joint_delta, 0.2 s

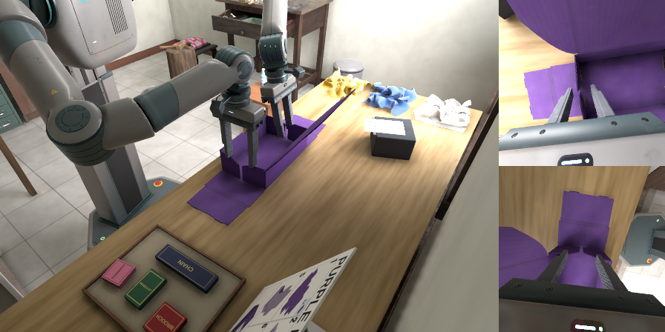R joints 65 26 -69 96 -112 101 -16, 617 -117 85, 0 0 -100, -98 18 0, 70. L joints 92 26 -117 96 77 -58 65, 660 115 46, 20 -4 -98, -18 -98 0, 44. Torso joints 734. Base. Camera 953 -717 617, -35 69 -63, 90 43 -4

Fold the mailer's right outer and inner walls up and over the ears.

R496500497497497496498501 L488493495487487508503460 T499 B500500500
